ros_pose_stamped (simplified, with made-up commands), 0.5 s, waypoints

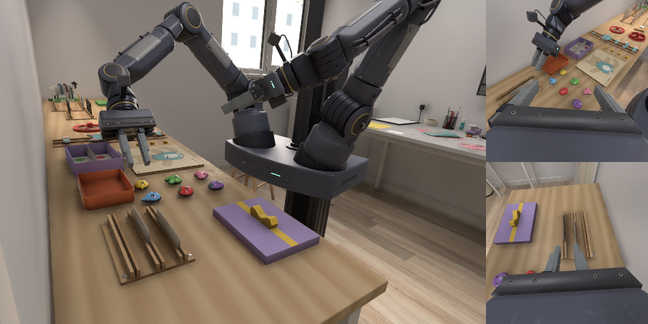R 597 -2 907, 14 73 -67, 98 -19 0, 24. L 392 76 1021, 45 -72 -53, -87 -49 -6, 110. Base. Camera 869 554 1115, -70 -64 -32, -69 72 7
right_pose: {position: {x: 0.5973, y: -0.0024, z: 0.9067}, orientation: {x: -0.704, y: -0.581, z: -0.315, w: 0.259}}
right_gripper: {position: 0.0240}
left_pose: {position: {x: 0.3916, y: 0.0764, z: 1.0214}, orientation: {x: 0.748, y: -0.452, z: 0.433, w: 0.220}}
left_gripper: {position: 0.1100}
base: {forward: 0.0000, left: 0.0000, turn_left: 0.000}

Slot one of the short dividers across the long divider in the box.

right_pose: {position: {x: 0.6066, y: 0.1075, z: 0.8856}, orientation: {x: -0.709, y: -0.574, z: -0.317, w: 0.258}}
left_pose: {position: {x: 0.3916, y: 0.0772, z: 1.0214}, orientation: {x: 0.748, y: -0.452, z: 0.434, w: 0.220}}
